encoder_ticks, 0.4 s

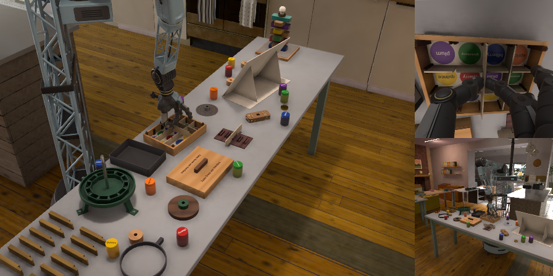R joints 52 78 10 122 9 -21 -100, 388 -239 67, 11 5 -99, 75 65 12, 0, tips 0 -10 175, 30 94 177, 0 9 177, -30 95 177. Torso joints 861. Base. Camera 184 -1881 1194, 18 79 -59, 98 -21 1
2645,2933,2165,3434,2150,1805,913,0,0,-10,175,30,94,177,0,9,177,-30,95,177,861,0,0,2048

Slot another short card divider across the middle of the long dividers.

2710,2968,2190,3400,2100,1832,896,0,0,8,166,30,94,177,0,-20,162,-30,95,177,860,0,0,2048
